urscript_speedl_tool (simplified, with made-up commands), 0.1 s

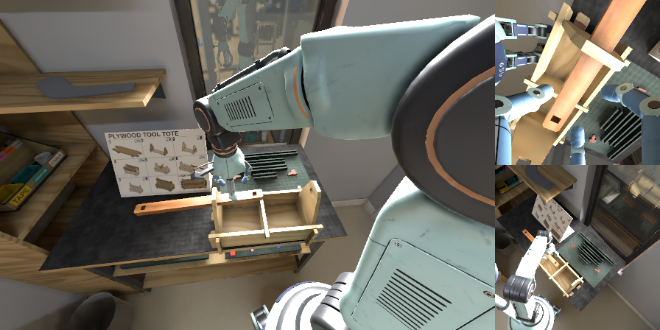R -43 428 322, 7 100 0, -10 0 100, 63, tips 0 -40 146, 34 20 146, -34 20 146. Base. Camera 696, 0 72 70, 100 0 0

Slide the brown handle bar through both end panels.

speedl(in_tool([-0.003, 0.004, 0.046, -0.01, 0.05, -0.04]), a=5)
rq_move(140)
set_thumb([0.000, 0.000, 0.000])
set_index([0.000, 0.000, 0.000])
set_middle([0.000, 0.000, 0.000])
set_base([0.000, 0.000, 0.00])
